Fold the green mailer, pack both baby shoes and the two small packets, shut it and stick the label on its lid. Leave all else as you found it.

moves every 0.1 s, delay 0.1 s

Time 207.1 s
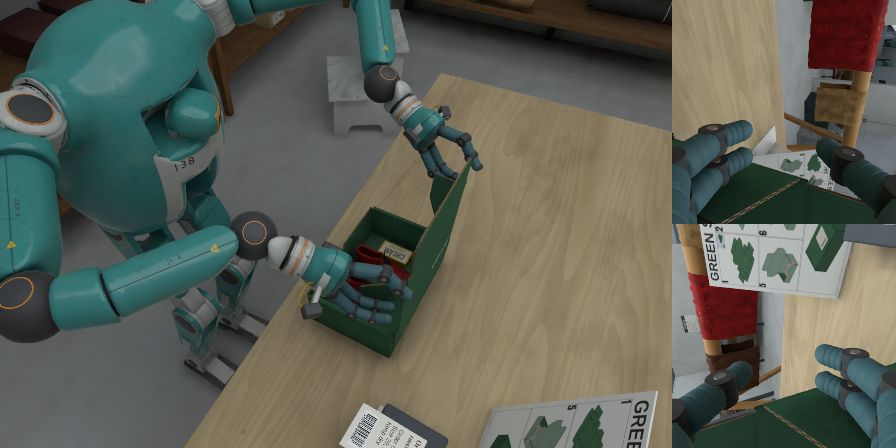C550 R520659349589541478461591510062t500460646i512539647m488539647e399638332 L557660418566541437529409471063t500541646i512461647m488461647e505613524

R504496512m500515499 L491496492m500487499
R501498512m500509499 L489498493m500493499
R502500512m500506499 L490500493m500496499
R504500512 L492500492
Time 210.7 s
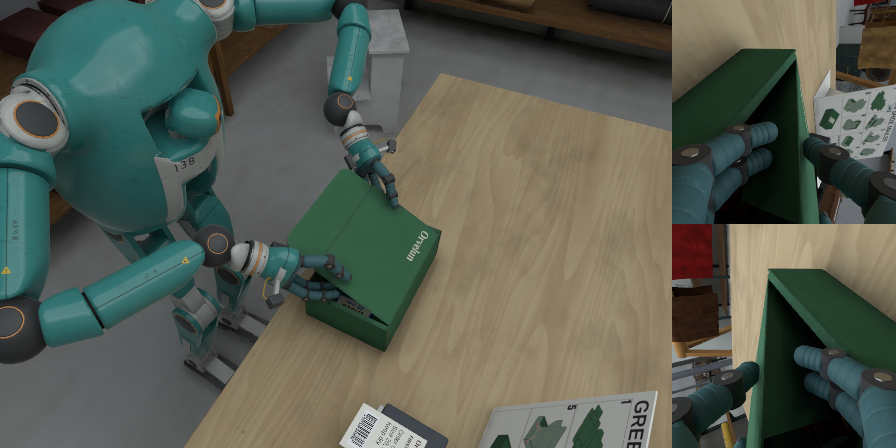C550 R495690376587549502451587499028t500474645i512515646m488522646e383655332 L522690426545549425524413458021t500524646i512487646m488484647e501636539

R499506500m500501500
Rt500501500
Ri500504501
hold
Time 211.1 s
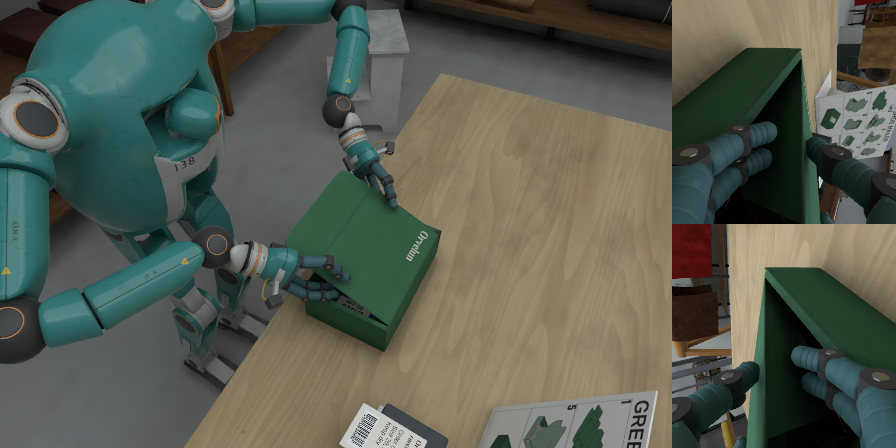C550 R495690376587549502451587499027t500474645i512514646m488521646e383655332 L522691426544549425525413458022t500524646i512486646m488484647e501636539

R497500491 L506497506
R493494478 L516490515
R491486462t500501500 L527482523m500501500
R491479454 L534478526t500499500i500493501m500495500
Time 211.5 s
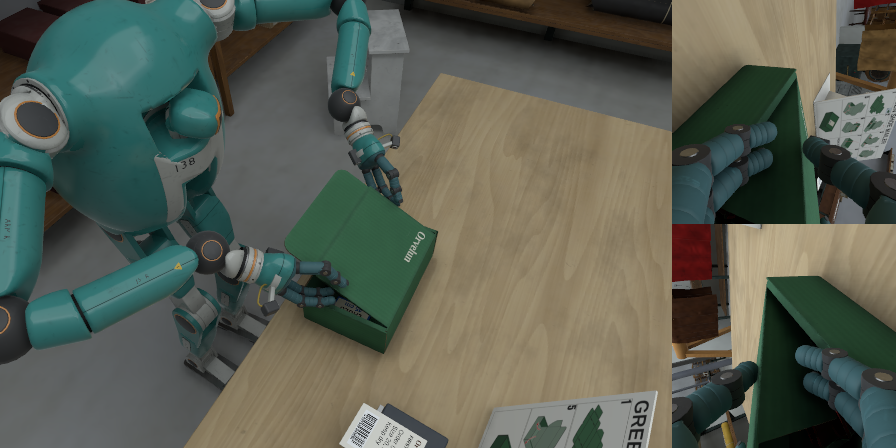C550 R493687368587549502451587499030t500473646i512517646m488523646e378648329 L528687432544549425525413458020t500522645i512486646m488484647e500630545

R494484466t500502500i500504500m500501500 L527484520t500503501i500490501m500492500
R498493485i500506500
L502500501t500503500
hold
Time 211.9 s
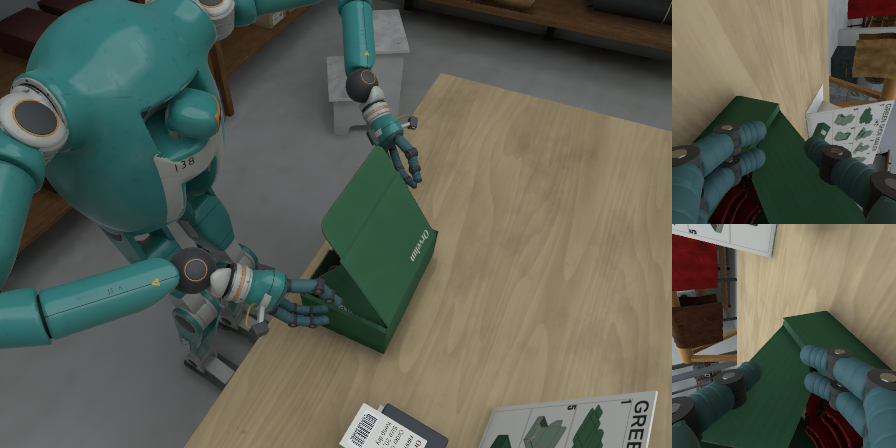C550 R492683359587549502451587499031t500475645i512522647m488523646e374641327 L535683437544549425525413458031t500525646i512477647m488477647e498625549

R500499500i500502500 Lm500499500
L500500500
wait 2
L499501499
hold
